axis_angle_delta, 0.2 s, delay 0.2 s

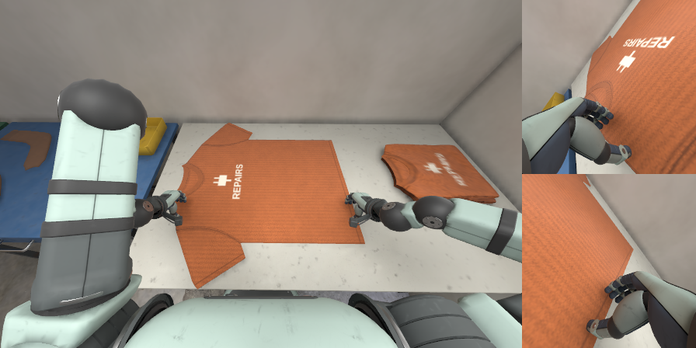R 388 -322 28, 0 0 -100, 100 -2 0, 49, tips 13 9 104, 17 70 106, 3 70 105, -10 71 102. L 395 288 31, -1 0 -100, -100 3 1, 49, tips 13 -9 105, 17 -70 105, 4 -70 105, -10 -71 102. Base. Head 0 54. Camera 127 -1 609, 59 0 -81, 0 -100 0

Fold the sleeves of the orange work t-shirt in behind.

right position: 0.1 0.0 -1.3; gripper: 4.9; thumb: 0.0 0.0 0.0; index: 0.0 0.0 0.0; middle: 0.0 0.1 0.0; ring: 0.0 0.0 0.0
left position: 0.0 0.0 -1.2; gripper: 4.8; thumb: 0.0 0.0 0.0; index: 0.0 0.0 0.0; middle: 0.0 0.0 0.0; ring: 0.0 0.1 0.0
base: 0.0 0.0 0.0
